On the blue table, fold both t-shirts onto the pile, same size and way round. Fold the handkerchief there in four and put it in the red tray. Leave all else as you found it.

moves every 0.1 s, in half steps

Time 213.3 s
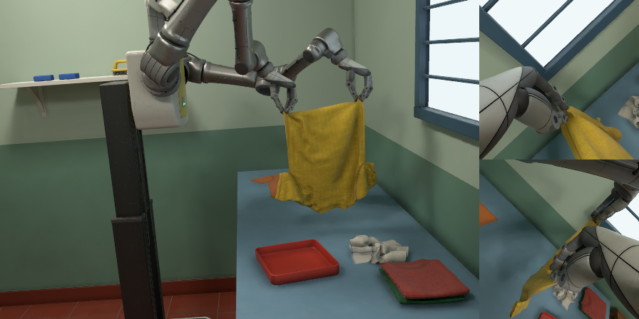C513 R537554675499600500597501522000t518547632i526561636m507559634r488555631e494437613 L604548672500600500402500519000t518455633i525440635m506440635r489445631e528531741

Rt500510496 Lt501487495
Rt500510496 Lt501487495
Rt500510496 Lt501487495
Rt500510496 Lt501487495
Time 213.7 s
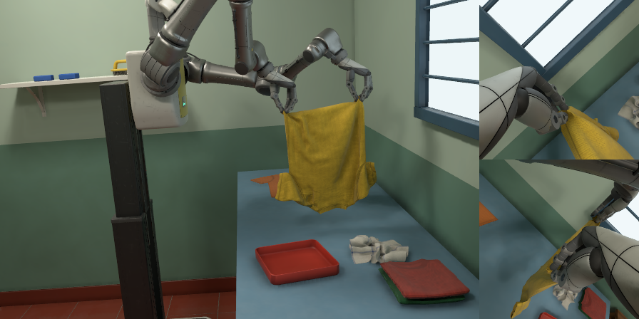C513 R537554675499600500597501522000t518547632i526561636m507559634r488555631e494437613 L604548672500600500402500519000t518455633i525440635m506440635r489445631e528531741

Rt500510496 Lt501487495
Rt500510496 Lt501487495
Rt500510496 Lt501487495
Rt500510496 Lt501487495
Rt500510496 Lt501487495
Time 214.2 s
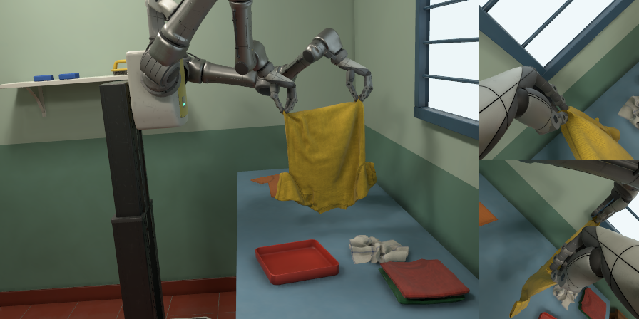C513 R537554675499600500597501522000t518547632i526561636m507559634r488555631e494437613 L604548672500600500402500519000t518455633i525440635m506440635r489445631e528531741

Rt500510496 Lt501487495
Rt500510496 Lt501487495
Rt500510496 Lt501487495
R496500502t500510496 L496500504t501487495
R496506502t500510496 L496510504t501487495
R498512504t500510496 L498524504t501487495
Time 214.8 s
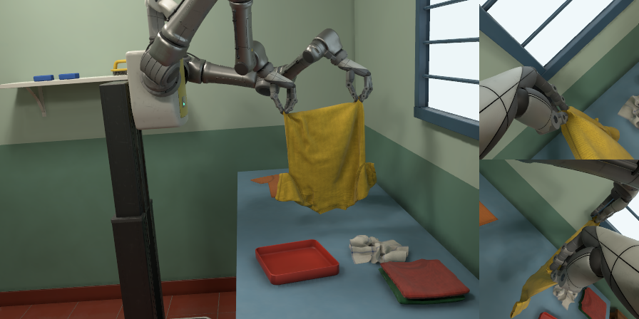C513 R536555675500600500597501522000t518547632i526561636m507559634r488555631e494438613 L604549672500600500402500519000t518455633i525440635m506440635r489445631e527532742

R498520504t500510496e527530490 L498538504t501487495
R498528506t500510496e537546480 L498548506t501487495
R498536508t500510496e545558479 L497556510t501487495
R497542512t500510496e551566483 L497556518t501487495
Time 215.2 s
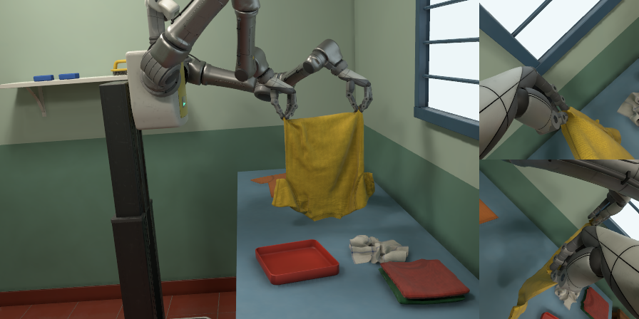C513 R537561675499600500597501522000t518547632i526561636m507559634r488555631e501446610 L604559673500600500402500519000t518455633i525440635m506440635r489445631e526538743

R495546524t500510496e557574491 L498556534t501487495
R494548534t500510496e555568511 L497554546t501487495
R496550540t500510496e552558529 L495552552t501487495
R496550542t500510496e548552541 L495552552t501487495
